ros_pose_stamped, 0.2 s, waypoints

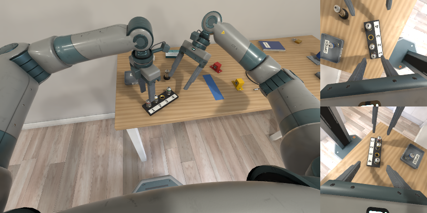R 582 -171 89, -26 48 -84, 88 48 0, 100. L 512 -15 97, 0 0 -100, -88 -48 0, 56. Camera 128 -12 552, 56 -9 -82, -15 -99 0
right_pose: {position: {x: 0.5815, y: -0.1710, z: 0.0890}, orientation: {x: -0.488, y: -0.825, z: -0.145, w: 0.245}}
right_gripper: {position: 0.0997}
left_pose: {position: {x: 0.5122, y: -0.0151, z: 0.0969}, orientation: {x: 0.861, y: -0.509, z: -0.001, w: 0.000}}
left_gripper: {position: 0.0556}

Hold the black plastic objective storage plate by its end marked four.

right_pose: {position: {x: 0.5809, y: -0.1697, z: 0.0809}, orientation: {x: -0.488, y: -0.825, z: -0.145, w: 0.244}}
right_gripper: {position: 0.0947}
left_pose: {position: {x: 0.5113, y: -0.0157, z: 0.0960}, orientation: {x: 0.854, y: -0.520, z: -0.001, w: 0.000}}
